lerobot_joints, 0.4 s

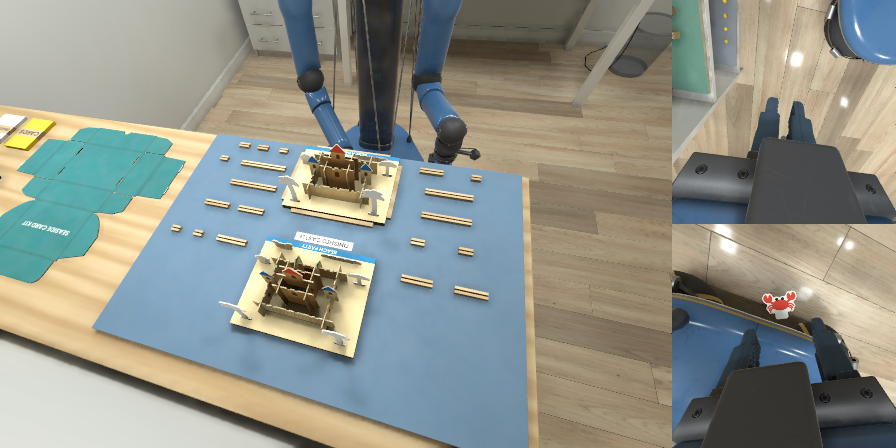R joints -42 -5 70 0 -64 10, 286 -29 339, 1 0 -100, 54 -84 0, 58. L joints 18 -13 120 0 -106 -109, 335 300 564, 1 0 -100, -100 0 -1, 15. Torso joints 432. Base. Camera 1058 227 1421, -48 -22 -85, -27 96 -9
{"right_j1.pos": -42.4, "right_j2.pos": -5.1, "right_j3.pos": 69.8, "right_j4.pos": -0.1, "right_j5.pos": -64.2, "right_j6.pos": 10.0, "right_grip.pos": 62, "left_j1.pos": 18.4, "left_j2.pos": -13.4, "left_j3.pos": 119.6, "left_j4.pos": 0.0, "left_j5.pos": -105.8, "left_j6.pos": -108.5, "left_grip.pos": 15, "t1.pos": 431.9, "forward.pos": 0.0, "left.pos": 0.0, "turn_left.pos": 0.0}

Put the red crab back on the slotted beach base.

{"right_j1.pos": -42.5, "right_j2.pos": -3.3, "right_j3.pos": 65.1, "right_j4.pos": -0.1, "right_j5.pos": -61.3, "right_j6.pos": 13.9, "right_grip.pos": 62, "left_j1.pos": 18.4, "left_j2.pos": -13.4, "left_j3.pos": 119.6, "left_j4.pos": 0.0, "left_j5.pos": -105.8, "left_j6.pos": -108.5, "left_grip.pos": 15, "t1.pos": 431.9, "forward.pos": 0.1, "left.pos": 0.0, "turn_left.pos": 0.0}
